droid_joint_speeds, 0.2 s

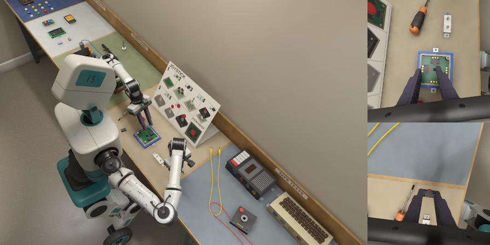R joints 97 78 -83 129 -80 100 137, 332 -321 74, 1 0 -100, -100 -8 -1, 27. L joints 86 32 -74 125 -90 82 20, 346 3 82, 8 -37 -93, -96 -29 3, 36. Torso joints 288. Base. Camera -99 -915 1483, 36 48 -80, 83 -55 5

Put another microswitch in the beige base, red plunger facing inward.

[0.19, -0.70, 0.02, 0.19, 0.25, 0.00, -0.29, 1.00, 0.15, 0.56, 0.15, 0.06, 0.31, 0.33, 0.34, 0.70, -0.002, 0.000, 0.000, 0.00]
